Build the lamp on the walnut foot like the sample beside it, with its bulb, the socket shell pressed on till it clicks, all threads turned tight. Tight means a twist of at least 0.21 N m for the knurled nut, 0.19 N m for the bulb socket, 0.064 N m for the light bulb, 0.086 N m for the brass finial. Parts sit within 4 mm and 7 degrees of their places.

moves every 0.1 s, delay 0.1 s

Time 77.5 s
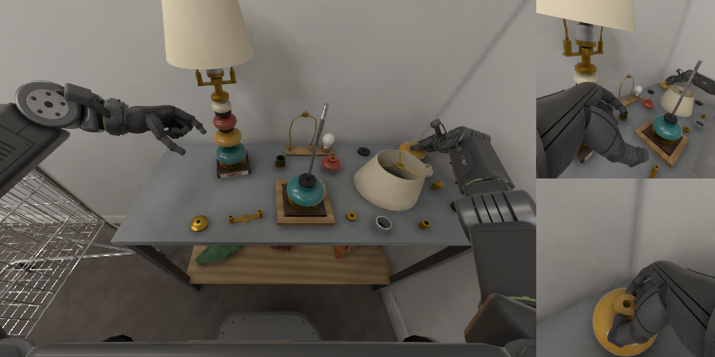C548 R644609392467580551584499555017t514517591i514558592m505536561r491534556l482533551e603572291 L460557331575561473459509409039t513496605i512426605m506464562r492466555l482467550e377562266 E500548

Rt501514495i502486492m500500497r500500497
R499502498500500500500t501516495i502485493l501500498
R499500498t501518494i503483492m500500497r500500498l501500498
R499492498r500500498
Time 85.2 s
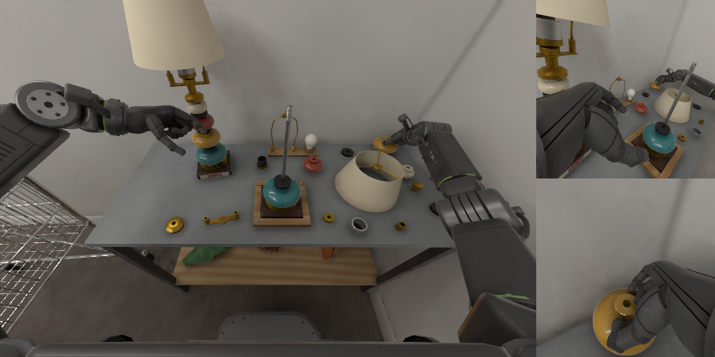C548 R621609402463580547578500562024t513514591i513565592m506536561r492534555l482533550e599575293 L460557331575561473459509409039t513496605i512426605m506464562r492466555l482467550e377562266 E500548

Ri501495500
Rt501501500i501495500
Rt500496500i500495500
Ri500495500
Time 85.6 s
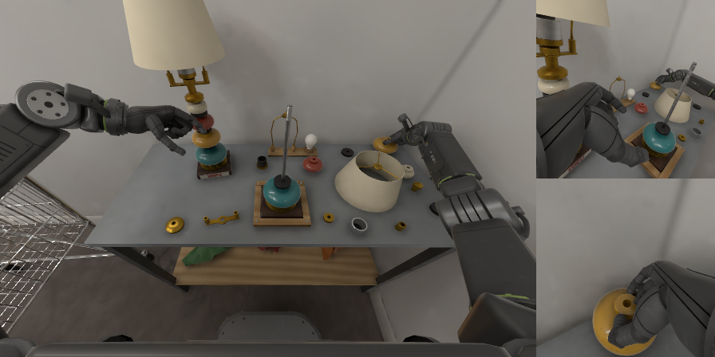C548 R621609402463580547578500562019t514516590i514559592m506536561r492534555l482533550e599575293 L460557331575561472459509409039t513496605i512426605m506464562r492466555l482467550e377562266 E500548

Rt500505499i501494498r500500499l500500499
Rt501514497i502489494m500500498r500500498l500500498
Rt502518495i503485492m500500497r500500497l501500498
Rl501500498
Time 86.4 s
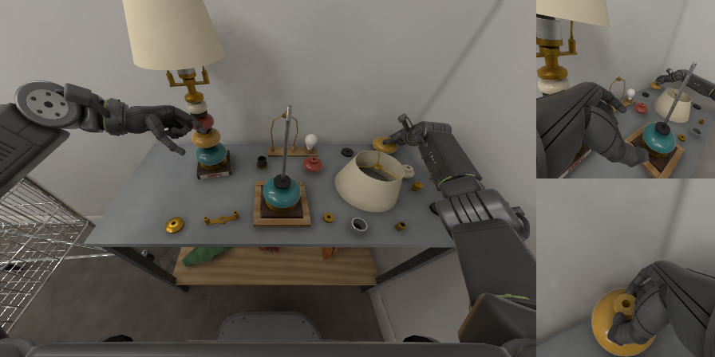C548 R621608401462580547578500562016t514518591i515557592m506536556r492534551l483533546e599575293 L460557331574561472459508409039t513496605i512426605m506464562r492466555l482467550e377562265 E500548

R500475498t500510496i502488495m500500498r500500498
R499481498t500508497i501490496m500501498r500500498l500501498
Rt500509496i501489494r500501498
Rt501511496i502487494m500501499
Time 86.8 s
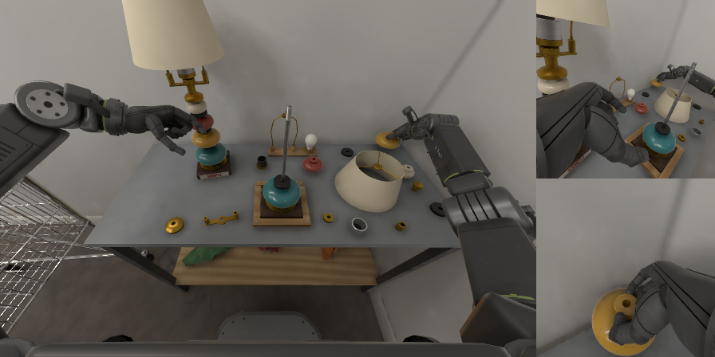C548 R621602401462580547578500562016t514519591i514557592m506537553r492533549l482534544e600573293 L460557331574561472459509409039t513496605i512426605m506464562r492466555l482467550e377562265 E500548

Rt501513495i503485493l500501499
Rt501514494i503484491r499501499
Rt501516493i503482490
Rr499501500
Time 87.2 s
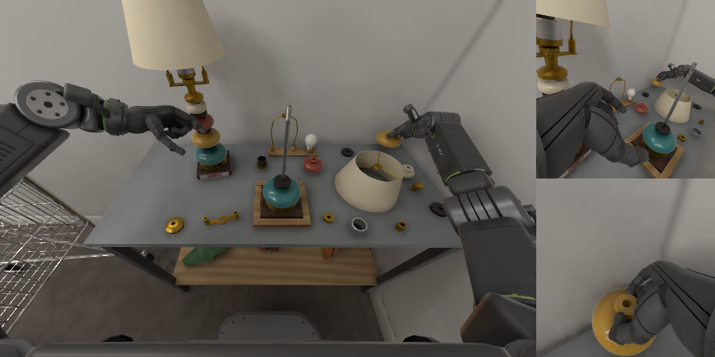C548 R621601401462580547578500562016t514519591i514558592m506538553r492535547l482535543e600573293 L460557331574561472459508409039t513496605i512426605m506464562r492466555l482467550e377562265 E500548

Rr500501500
hold
R499499498
hold
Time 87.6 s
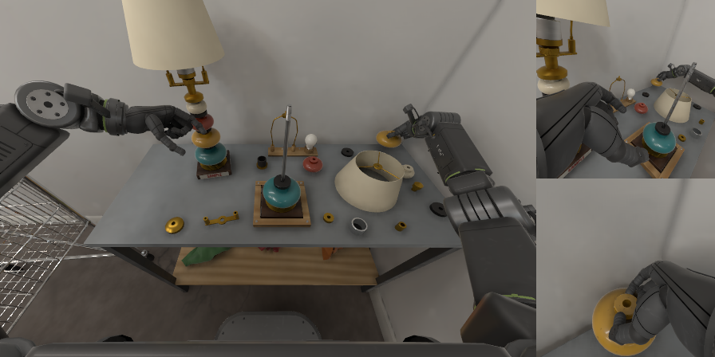C548 R621601401462580547578500562016t514519591i514558592m506538553r492536547l482535543e600573293 L460557331574561472459508409039t513496605i512426605m506464562r492466555l482467550e377562265 E500548

hold
hold
R489485493499494499500
R478472488498487498500
R465457482498479498500
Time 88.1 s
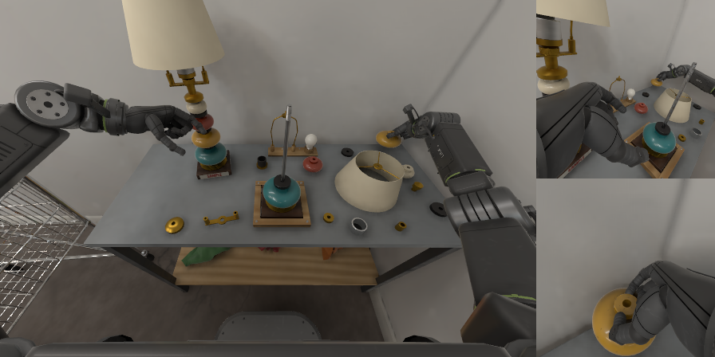C548 R618599400461580545575500566016t514519591i514558592m506538553r492536547l482535543e602573291 L460557331574561472459508409039t513496605i512426605m506464562r492466555l482467550e377562265 E500548

R458449478498475498500
R453446475498474498500
R451445473498474498500
R449446471498475499500e506490497
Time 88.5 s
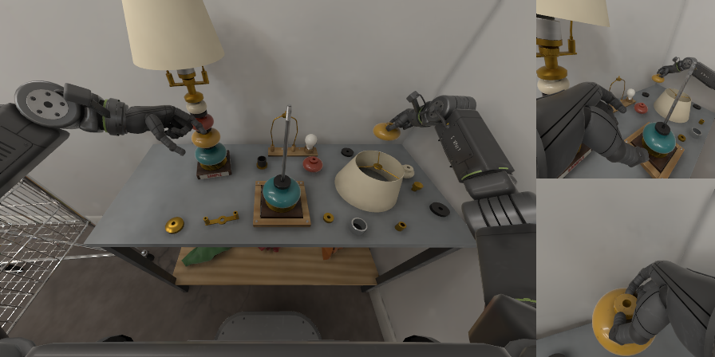C548 R604583393453582532556500583016t514519591i514558592m506538553r492536547l482535543e607570287 L460557331574561472459508409039t513496605i512426605m506464562r492466555l482467550e377562265 E500548

R449447469499477499500e507487497
R448448468499478500500e509480495
R448449467499480500500e511473494
R447451465498481501500e512467492
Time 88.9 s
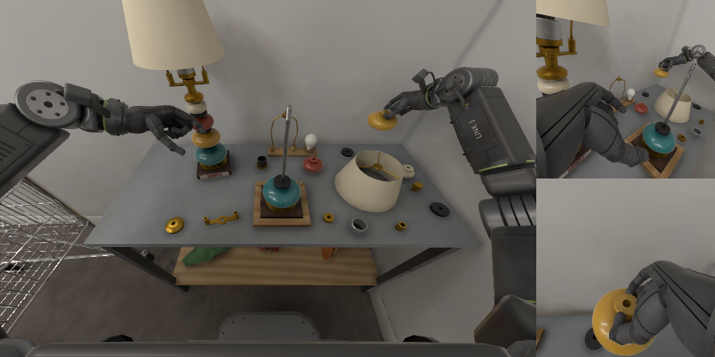C548 R588568384448583519535500594016t514519591i514558592m506538553r492536547l482535543e610565285 L460557331574561472459508409039t513496605i512426605m506464562r492466555l482467550e377562265 E500548

R447453464498483502500e511464493
R447455463498484502500e510464492
R447456462498486503500e507463493 Le501501502
R447456461498487503500e504464494
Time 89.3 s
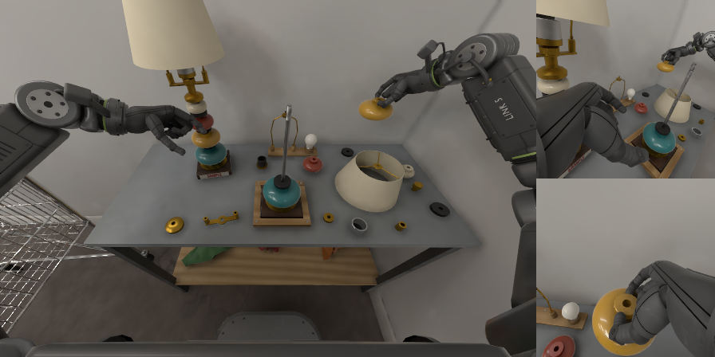C548 R574555374445583510520502598016t514519591i514558592m506538553r492536547l482535543e614553283 L460557331574561472459508409039t513496605i512426605m506464562r492466555l482467550e377562265 E500548

R447457460498487503500e501462496
R447457460498487502500e498465498
R446457460498487502500e496464498
R445459461499487502500e492465502
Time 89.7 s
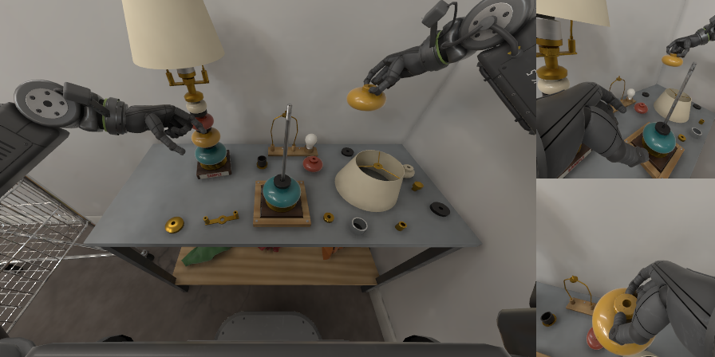C548 R555541361442582499505504600016t514519591i514558592m506538553r492536547l482535543e614542282 L460557331574561472459508409039t513496605i512426605m506464562r492466555l482467550e377562266 E500548

R443461460499487502500e490467503
R441465460500487502500e487472507
R439468460501487502500e486474507
R437472460502486501500e483473508
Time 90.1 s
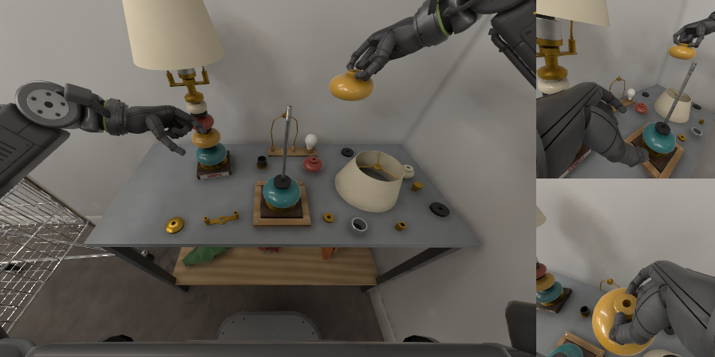C548 R537530349441580491491505600016t514519591i514558592m506538553r492536547l482535543e611533283 L460557331574561472459508409039t513496605i512426605m506464562r492466555l482467550e377562266 E500548

R436476460503486501500e481475510
R437479461503487501500e479478512
R441484464503488501500e478481513
R454495471503490501500
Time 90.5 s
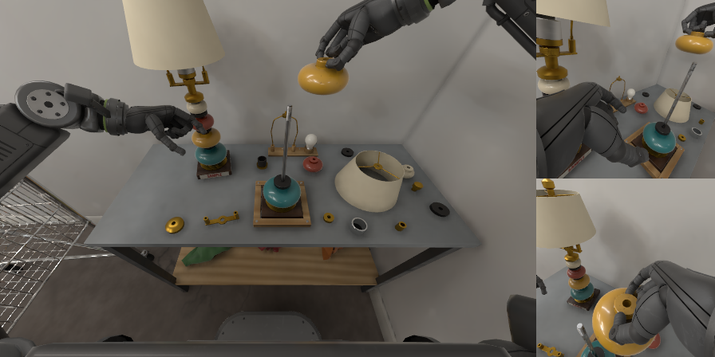C548 R519524338442581486479502598016t514519591i514558592m506538553r492536547l482535543e605525286 L460557331575561472459509409039t513496605i512426605m506464562r492466555l482467550e377562266 E500548

R468506480502493501500
R484510488501496501500
R493507494
hold
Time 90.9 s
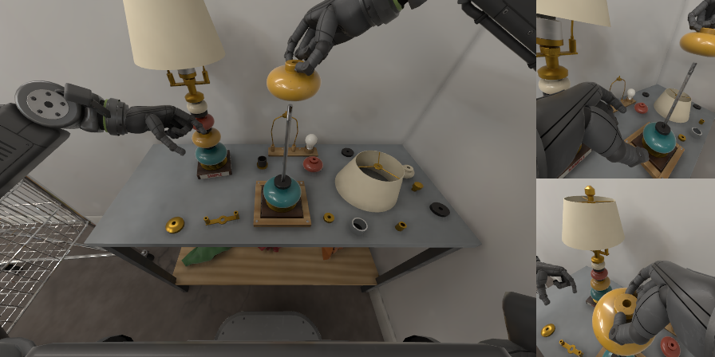C548 R509525332443581484472500596016t514519591i514558592m506538553r492536547l482535543e602525288 L460557331575561472459509409039t513496605i512426605m506464562r492466555l482467550e377562266 E500548

hold
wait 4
R502499499
hold
hold
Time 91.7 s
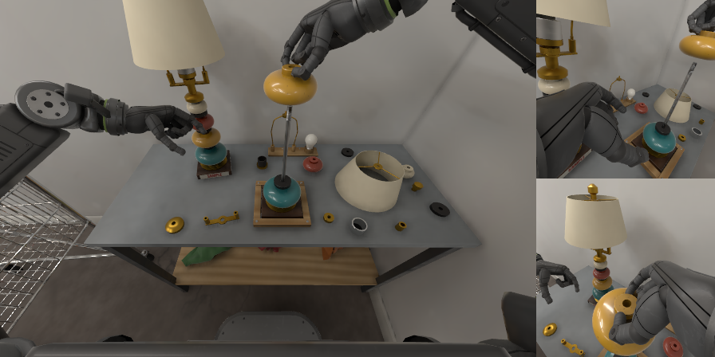C548 R509525332443580483471500596016t514519591i514558592m506538553r492536547l482535543e602525288 L460557331575561472459509409039t513496605i512426605m506464562r492466555l482467550e377562266 E500548

hold
R501499499
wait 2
R501501498
R501504498
R501507498
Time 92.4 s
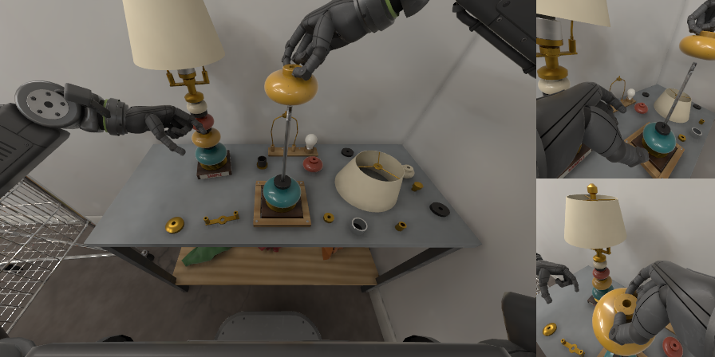C548 R509526332443580483471499596016t514519591i514558592m506538553r492536547l482535543e603525288 L460557331575561472459509409039t513496605i512426605m506464562r492466555l482467550e377562266 E500548

R501509498
R502510499
R501511499
hold
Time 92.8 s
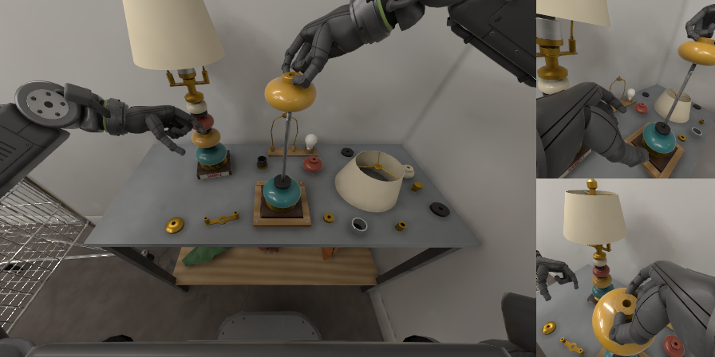C548 R509529332443580483471500596016t514519591i514558592m506538553r492536547l482535543e604527288 L460557331575561472459509409039t513496605i512426605m506464562r492466555l482467550e377562266 E500548

hold
hold
R501500498
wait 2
R501515499
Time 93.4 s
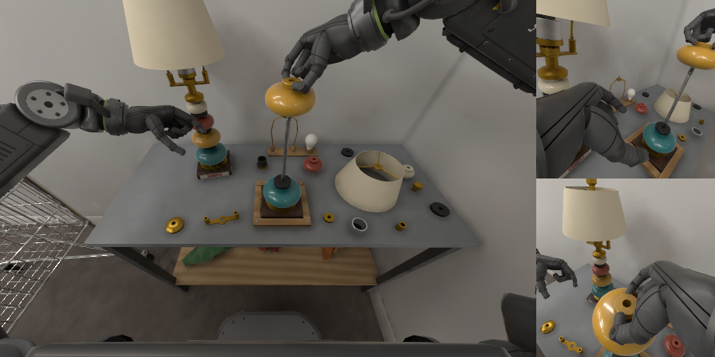C548 R509530332443580483471499596016t514519591i514558592m506538553r492536547l482535543e604527288 L460557331575561472459509409039t513496605i512426605m506464562r492466555l482467550e377562266 E500548

R500532499
R500549499
R501556499
R501561499e510525498
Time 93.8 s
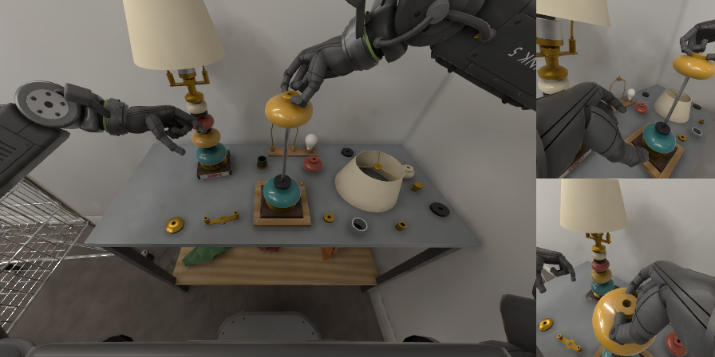C548 R509540332443580483471499596016t514519591i514558592m506538553r492536547l482535543e607533287 L460557331575561472459509409039t513496605i512426605m506464562r492466555l482467550e377562266 E500548

R501562499e510524497
R501563499
R501562499
R500561499i503483491
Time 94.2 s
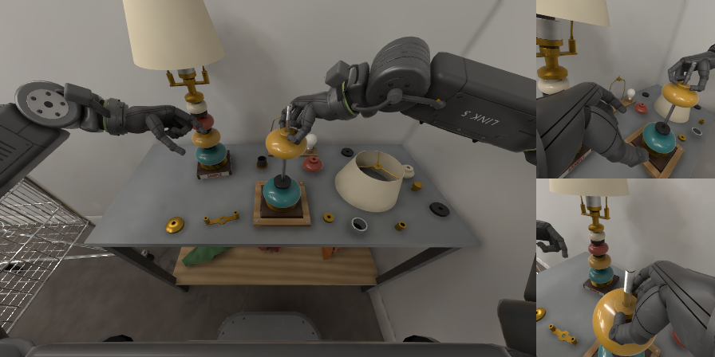C548 R509562332443580483471499596016t514519591i514557592m506538553r492536547l482535543e610541287 L460557331575561473459509409039t513496605i512426605m506464562r492466555l482467550e377562266 E500548

R500557498
R500547498
R500535499
R501520499
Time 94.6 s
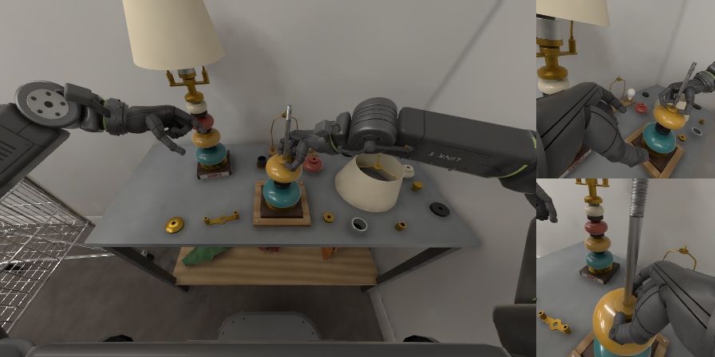C548 R509577332443580483471499596016t514519591i514558592m506538553r492536547l482535543e611548287 L460557331575561472459508409039t513496605i512426605m506464562r492466555l482467550e377562266 E500548

R501510499t500512495i502486494
Rt500504499i501495499
R500500499t500499500i500501500
Rt500498500
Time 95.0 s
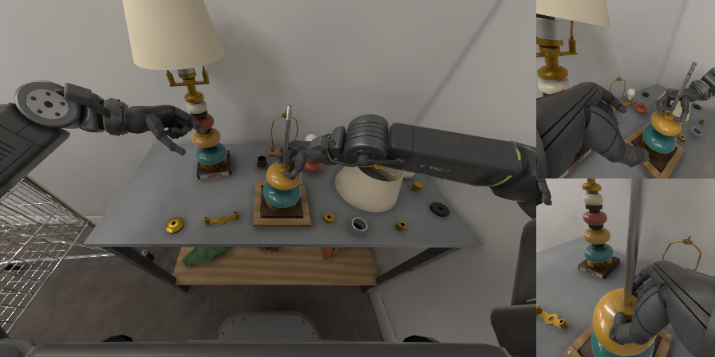C548 R509581332443580483471499596016t514519591i514558592m506538553r492536547l482535543e611550287 L460557331575561473459509409039t513496605i512426605m506464562r492466555l482467550e377562266 E500548

Rt500498500i500502500
Rt500497500i500502500
Rt499494500i499506500m500500501r500500501l500500501
Rt499490500i499509499m500499505r500498503l501498502
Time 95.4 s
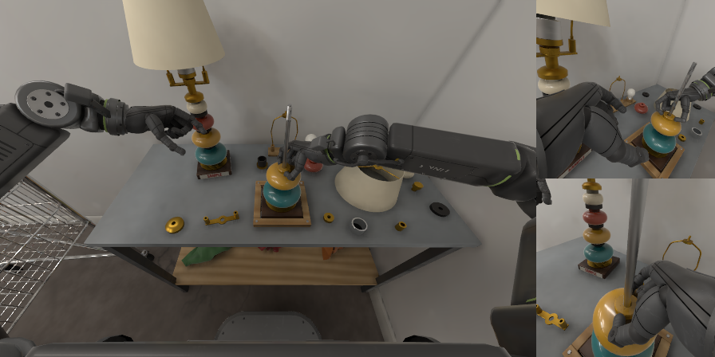C548 R509581332443580483471500596021t514516591i514561592m506538553r492536547l482535543e611550287 L460557331575561472459508409039t513496605i512426605m506464562r492466555l482467550e377562266 E500548

Rt498493500m500500505r500499505l500498504
Rt499496500m500500505r500499503l500499503
Rt500501500m500500505r500500502
Rr500500502l500500501
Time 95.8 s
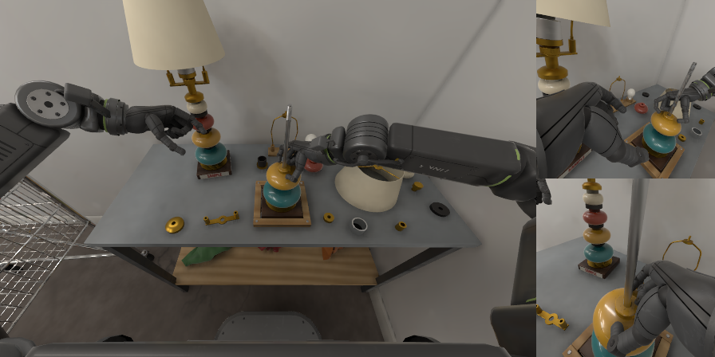C548 R509581332443580483471499596032t512508591i513569591m506537560r492534552l482533547e611550287 L460557331575561472459509409039t513496605i512426605m506464562r492466555l482467550e377562266 E500548

Rt501502500l500500501
Ri500499500m499500502r500500502l500500501
Rm499500502r500500502l501500501
Rl501500501
Rm500500502l500500501
R502498499m500500502r500500501l500500502
R509487502
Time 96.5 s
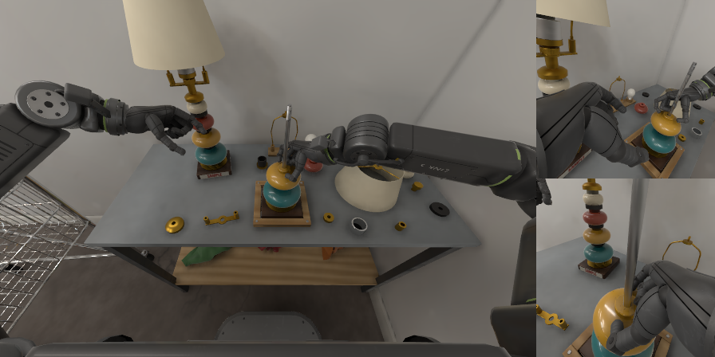C548 R509581332443580483471499596030t513510591i513568591m505536562r492534555l482533549e611549287 L460557331575561472459509409039t513496605i512426605m506464562r492466555l482467550e377562266 E500548

R518475504m500501502
R523468506e512486485
R523469505m500500499
R515478503
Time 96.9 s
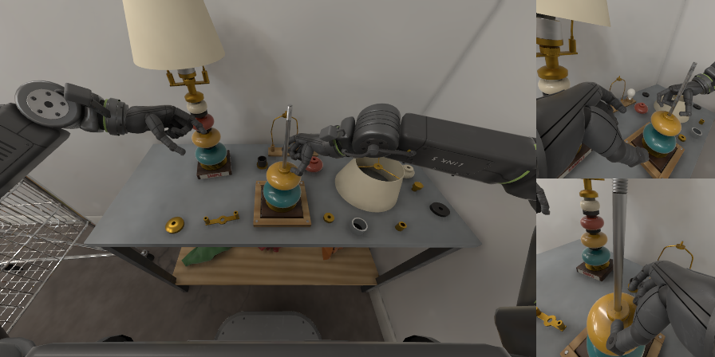C548 R514574333443580483471499596030t513510591i513568591m505537564r492534556l482533550e614546283 L460557331575561472459509409039t513496605i512426605m506464562r492466555l482467550e377562266 E500548

R508487501
hold
hold
hold
